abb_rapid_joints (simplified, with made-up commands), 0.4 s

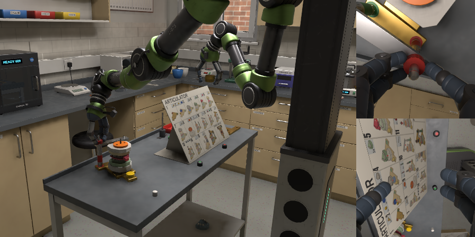R joints 32 4 134 22 -102 157, 426 -392 332, 0 0 -100, -100 -3 0, 61, tips 0 -40 146, 12 39 147, -12 38 147. L joints -19 45 34 -33 -99 -59, 659 83 134, 0 -2 -100, -20 98 -2, 21, tips 0 20 145, 12 -19 147, -12 -17 147. Torso joints 837. Base. Camera -249 917 590, 52 -81 -29, -84 -54 2
T_ROB_R: MoveAbsJ [32.4,3.9,134.0,21.6,-102.0,157.2], v10, fine, tool0;
T_ROB_R: g_MoveTo 61.3;
T_ROB_R: Set_thumb [0.0,-39.9,145.8];
T_ROB_R: Set_index [11.5,38.5,146.9];
T_ROB_R: Set_middle [-11.5,38.4,146.9];
T_ROB_L: MoveAbsJ [-18.8,45.4,33.7,-32.9,-99.3,-59.0], v10, fine, tool0;
T_ROB_L: g_MoveTo 21.4;
T_ROB_L: Set_thumb [0.0,20.2,145.5];
T_ROB_L: Set_index [11.5,-19.3,146.9];
T_ROB_L: Set_middle [-11.5,-17.3,146.9];
Set_torso [837.4];
Set_base [0.0,0.0,0.0];

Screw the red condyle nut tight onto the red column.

T_ROB_R: MoveAbsJ [32.5,3.9,134.2,21.7,-102.0,157.2], v10, fine, tool0;
T_ROB_R: g_MoveTo 61.9;
T_ROB_R: Set_thumb [0.0,-40.2,145.8];
T_ROB_R: Set_index [11.5,38.9,146.9];
T_ROB_R: Set_middle [-11.5,38.8,146.9];
T_ROB_L: MoveAbsJ [-19.7,35.3,51.9,-38.7,-88.0,-87.4], v200, fine, tool0;
T_ROB_L: g_MoveTo 0.8;
T_ROB_L: Set_thumb [0.0,-9.0,130.9];
T_ROB_L: Set_index [11.5,5.5,136.0];
T_ROB_L: Set_middle [-11.5,4.8,136.7];
Set_base [0.0,-0.1,0.0];
